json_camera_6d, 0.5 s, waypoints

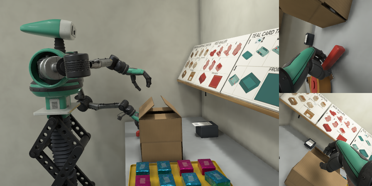R 22 -35 1293, 38 88 27, 90 -42 12, 34, tips 15 22 125, 21 71 125, 4 71 125, -12 72 121, -28 74 109. L 31 253 1586, 28 82 50, -85 -3 53, 34, tips 16 -21 125, 20 -70 126, 4 -70 125, -13 -69 122, -28 -69 110. Base. Camera 503, -6 -99 -14
{"right": {"position": [0.022, -0.035, 1.293], "rotation": [-0.219, -0.199, 0.955, 0.899, -0.422, 0.118], "gripper": 0.034, "thumb": [0.015, 0.022, 0.125], "index": [0.021, 0.071, 0.125], "middle": [0.004, 0.071, 0.125], "ring": [-0.012, 0.072, 0.121], "little": [-0.028, 0.074, 0.109]}, "left": {"position": [0.031, 0.253, 1.586], "rotation": [-0.445, 0.570, -0.691, -0.850, -0.028, 0.526], "gripper": 0.034, "thumb": [0.016, -0.021, 0.125], "index": [0.020, -0.070, 0.126], "middle": [0.004, -0.070, 0.125], "ring": [-0.013, -0.069, 0.122], "little": [-0.028, -0.069, 0.110]}, "base": [0.000, 0.000, 0.000]}

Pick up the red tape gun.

{"right": {"position": [0.022, -0.035, 1.293], "rotation": [-0.219, -0.199, 0.955, 0.899, -0.422, 0.118], "gripper": 0.034, "thumb": [0.015, 0.022, 0.125], "index": [0.021, 0.071, 0.125], "middle": [0.004, 0.071, 0.125], "ring": [-0.012, 0.072, 0.121], "little": [-0.027, 0.074, 0.109]}, "left": {"position": [0.028, 0.199, 1.578], "rotation": [-0.445, 0.570, -0.691, -0.850, -0.028, 0.525], "gripper": 0.050, "thumb": [0.015, -0.013, 0.125], "index": [0.020, -0.080, 0.126], "middle": [0.004, -0.079, 0.126], "ring": [-0.013, -0.079, 0.122], "little": [-0.028, -0.082, 0.109]}, "base": [0.000, 0.000, 0.000]}
